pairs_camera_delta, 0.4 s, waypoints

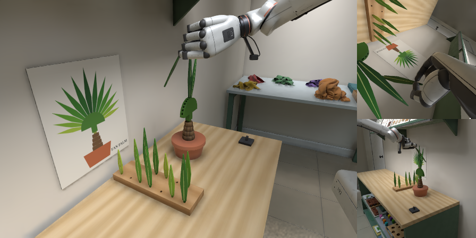R 10 -232 707, -83 -4 56, -49 54 -69, 0, tips 24 53 155, 26 78 157, 9 64 89, -14 61 80, -32 59 73. Base. Camera 1315, -1 -91 -40

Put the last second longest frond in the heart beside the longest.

position x=+0 y=+6 z=+4 rotation rx=+0.3 ry=-0.1 rz=+0.2 thumb thumb_x=+1 thumb_y=+6 thumb_z=-3 index index_x=+1 index_y=-5 index_z=-3 middle middle_x=+0 middle_y=+0 middle_z=+1 ring ring_x=+0 ring_y=+0 ring_z=+1 little little_x=+1 little_y=+0 little_z=+1 | base forward=+0 left=+0 turn_left=+0.0
